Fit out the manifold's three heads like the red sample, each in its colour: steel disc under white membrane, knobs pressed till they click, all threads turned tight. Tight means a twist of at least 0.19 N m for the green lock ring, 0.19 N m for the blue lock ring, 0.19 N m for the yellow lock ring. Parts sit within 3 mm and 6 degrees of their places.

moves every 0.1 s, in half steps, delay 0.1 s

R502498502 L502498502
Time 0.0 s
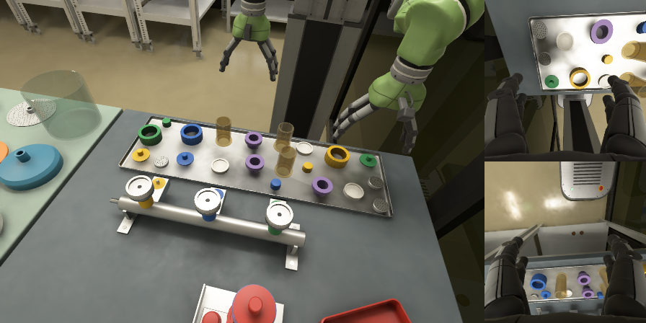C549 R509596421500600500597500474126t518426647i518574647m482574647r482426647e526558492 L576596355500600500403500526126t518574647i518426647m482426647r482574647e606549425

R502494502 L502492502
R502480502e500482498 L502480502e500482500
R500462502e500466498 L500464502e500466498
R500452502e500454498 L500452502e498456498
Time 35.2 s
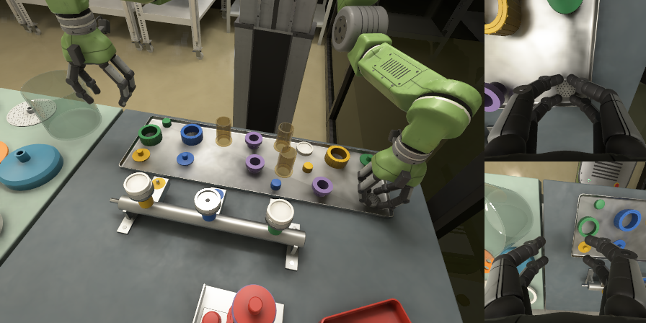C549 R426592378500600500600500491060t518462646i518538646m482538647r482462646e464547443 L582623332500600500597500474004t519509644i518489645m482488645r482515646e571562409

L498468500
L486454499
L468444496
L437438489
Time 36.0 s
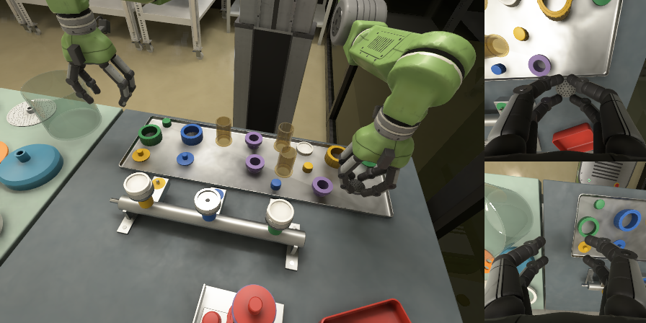C549 R426592378500600500600500491060t518462646i518538646m482538647r482462646e464547443 L561603328500600500597499474004t519509644i518490645m482488645r482515646e567556405

L378442477
L380448477
L380454477
L380464477
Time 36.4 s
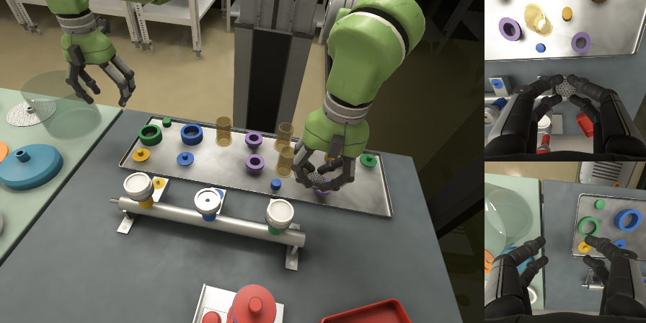C549 R426592378500600500600500491060t518462646i518538646m482538647r482462646e464547443 L535592323501600500597499474004t519509644i518490645m482488645r482515646e558550395

L380472477
L380482477
L382490478
L388500479
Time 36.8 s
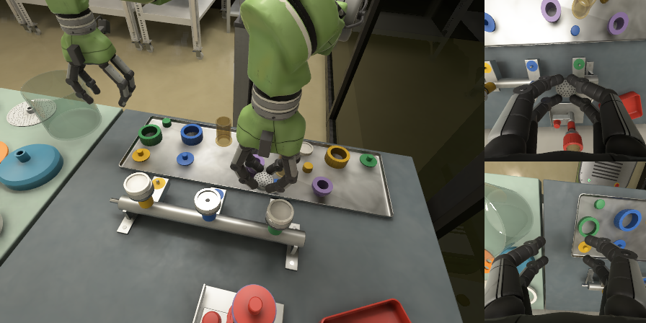C549 R426592378500600500600500491060t518462646i518538646m482538647r482462646e464547443 L510587317501600501597499474004t519509644i518490645m482488645r482515646e545543385

L398508481
L425514487
L455514493
L482514496
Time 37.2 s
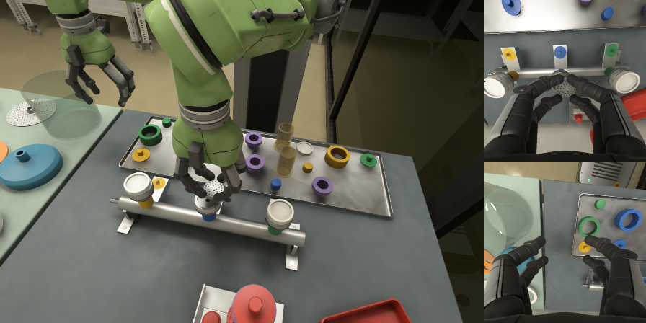C549 R426592378501600500600499491060t518462646i518538646m482538647r482462646e464547443 L490589314501600501597499474004t519509644i518490645m482488645r482515646e533537378

L498512500
L506508501
hold
hold
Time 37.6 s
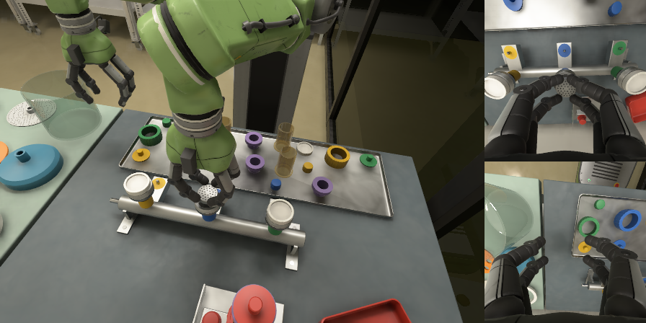C549 R426592378501600500600499491060t518462646i518538646m482538647r482462646e464547443 L489591313500600500597500474004t519509644i518490645m482488645r482515646e532537377

hold
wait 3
L505498503
hold
L504498501
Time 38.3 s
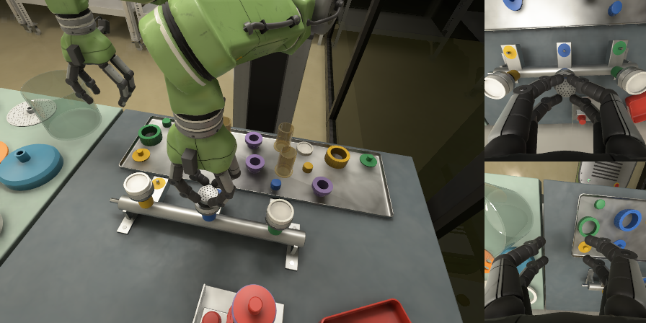C549 R426592378501600500600499491060t518462646i518538646m482538647r482462646e464547443 L489591313500600500597500474004t519509644i518490645m482488645r482515646e532537377

hold
hold
L499500504
L497500505
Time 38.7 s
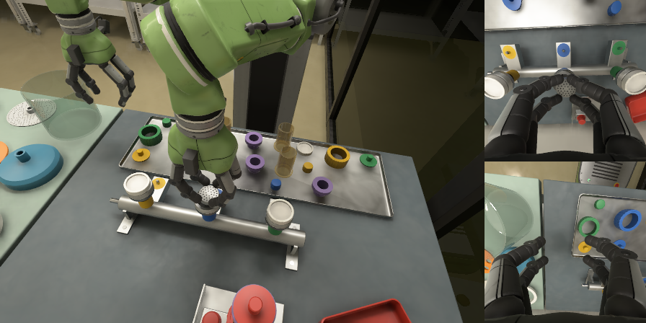C549 R426592378501600500600499491060t518462646i518538646m482538647r482462646e464547443 L489591313500600500597500474004t519509644i518490645m482488645r482515646e532537377

L499506504
L502512502
L504514503
L502510500
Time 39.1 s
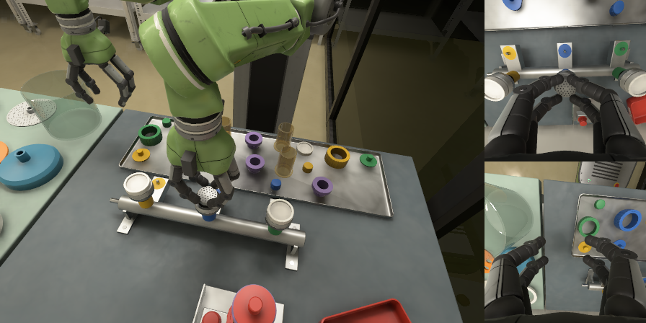C549 R426592378501600500600499491060t518462646i518538646m482538647r482462646e464547443 L489593313500600500597500474004t519509644i518490645m482488645r482515646e532537377

hold
L504500503
hold
hold
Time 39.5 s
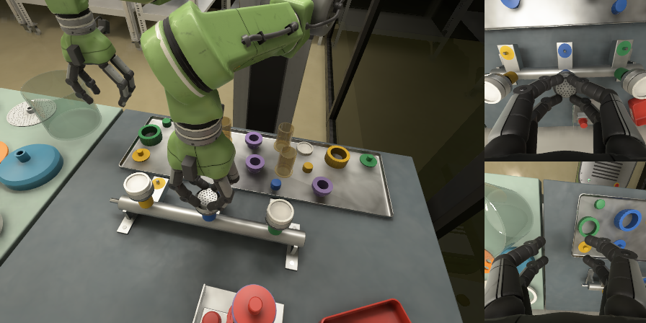C549 R426592378501600500600499491060t518462646i518538646m482538647r482462646e464547443 L489595313500600500597500474004t519509644i518490645m482488645r482515646e532538378

Lt499495498m500513494r500486494
L502498500500502500500t499500500i500505498m500507497r500492497
Lt499510502i500492501m500494500r500503500
Lt499517502i500484502m500485501r500511501
L504498503t499518502i500482502m500483502r500513501
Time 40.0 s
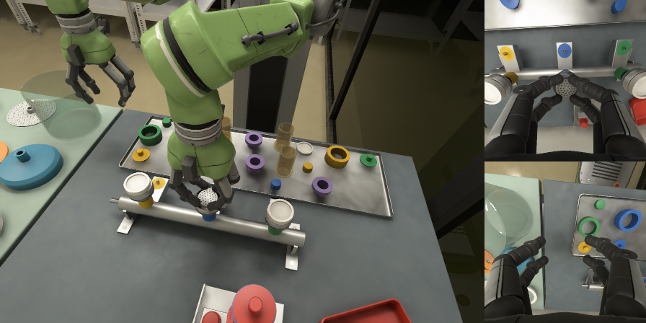C549 R426592378501600500600499491060t518462646i518538646m482538647r482462646e464547443 L489595313500600500596500474011t519514645i518487645m482487645r482516646e532538377

L504496503t500510501i500487501m500488501
L504486503i500494500
L503476505r500502500
L509474514
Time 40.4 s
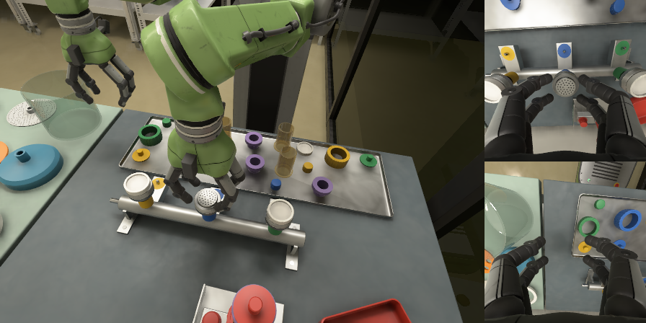C549 R426592378501600500600499491060t518462646i518538646m482538647r482462646e464547443 L489593313500600500596500473040t518528647i518472647m482472646r482528647e532538377

L521482529
L542492554
L560500576
L571508592
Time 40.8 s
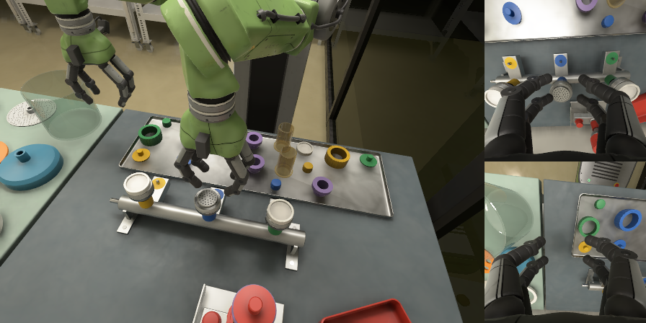C549 R426592378501600500600499491060t518462646i518538646m482538647r482462646e464547443 L496590323500600499596500473040t518528647i518472647m482472646r482528647e538545387

L576514599
L577520602
L575524601
Re498502498 L576526599502498498500e566522597
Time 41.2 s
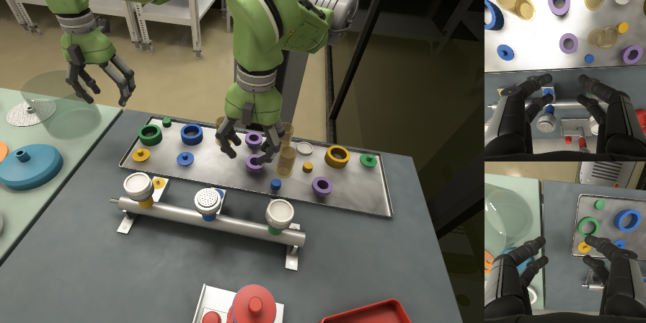C549 R426592378501600500600499491060t518462646i518538646m482538647r482462646e464547443 L509593341499600499596500474040t518528647i518472647m482472646r482528647e548553401

L576526599
L575526601
L574528599
L564524585
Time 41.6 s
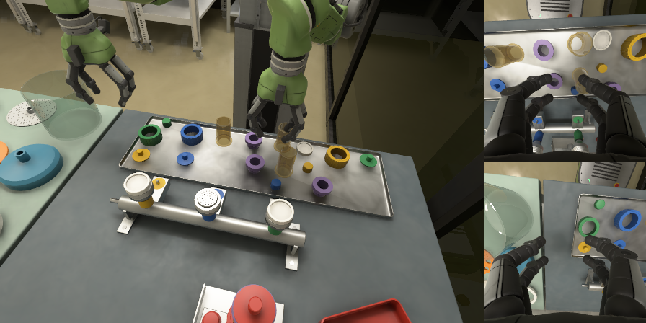C549 R426592378501600500600499491060t518462646i518538646m482538647r482462646e464547443 L524598362499600499597500474040t518528647i518472647m482472646r482528647e562558422

R502498502 L550522565
L530518541
L514514519
hold
